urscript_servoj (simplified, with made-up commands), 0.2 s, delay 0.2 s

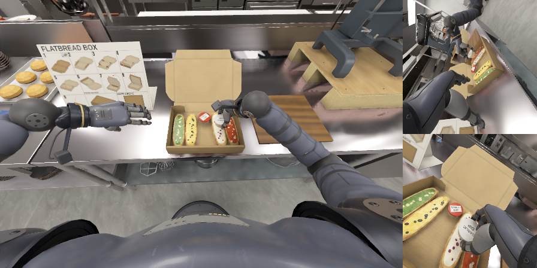R joints 34 35 -40 127 32 -91 54, 480 -116 77, -2 17 -99, 100 8 -1, 30, tips 15 15 124, 15 76 125, 6 45 67, -10 41 59, -22 41 54. L joints 21 79 -23 132 95 -45 -49, 429 216 146, 44 -10 -89, -12 98 -17, 96, tips 15 12 123, 21 -101 126, 4 -106 126, -13 -107 121, -28 -104 102. Torso joints 729. Base. Head -4 57. Camera 120 -5 537, 54 -4 -84, -7 -100 0
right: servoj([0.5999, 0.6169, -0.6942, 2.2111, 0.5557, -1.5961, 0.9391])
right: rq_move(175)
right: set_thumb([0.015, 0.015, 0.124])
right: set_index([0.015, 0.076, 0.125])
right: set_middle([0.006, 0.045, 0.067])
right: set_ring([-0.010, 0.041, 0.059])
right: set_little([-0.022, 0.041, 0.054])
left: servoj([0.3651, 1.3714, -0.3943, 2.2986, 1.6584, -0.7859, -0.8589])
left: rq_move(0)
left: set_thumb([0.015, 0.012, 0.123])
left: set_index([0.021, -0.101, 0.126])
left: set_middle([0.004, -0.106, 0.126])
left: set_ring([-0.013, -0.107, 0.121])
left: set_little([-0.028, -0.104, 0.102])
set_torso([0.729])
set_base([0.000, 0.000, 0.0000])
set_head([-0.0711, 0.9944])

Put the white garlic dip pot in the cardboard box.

right: servoj([0.5633, 0.4692, -0.8601, 2.2387, 0.3529, -1.6595, 1.0429])
right: rq_move(215)
right: set_thumb([0.016, 0.020, 0.123])
right: set_index([0.015, 0.071, 0.125])
right: set_middle([0.006, 0.045, 0.066])
right: set_ring([-0.010, 0.041, 0.060])
right: set_little([-0.021, 0.040, 0.054])
left: servoj([0.3673, 1.3691, -0.3953, 2.2999, 1.6547, -0.7876, -0.8553])
left: set_index([0.021, -0.105, 0.125])
left: set_little([-0.029, -0.105, 0.102])
set_base([0.000, 0.000, 0.0005])
